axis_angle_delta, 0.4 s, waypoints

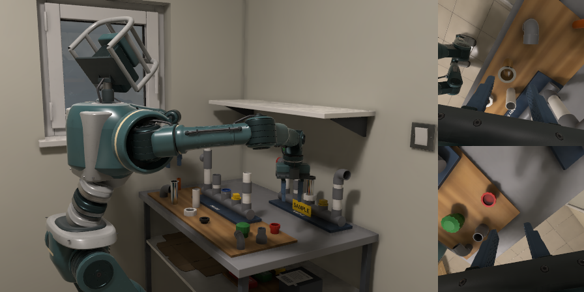R 559 -298 156, 0 1 -100, 78 -62 0, 43. L 436 293 187, 0 -1 -100, 98 18 0, 54. Base. Camera -467 -1249 568, 59 79 -17, 80 -60 1

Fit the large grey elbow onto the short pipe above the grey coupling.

right position: 0.0 0.0 0.0; rotation: -0.79 -0.08 -0.61 0.1
left position: 0.9 10.9 -9.5; rotation: 0.05 0.02 1.00 13.8
base: 0.0 0.0 0.0
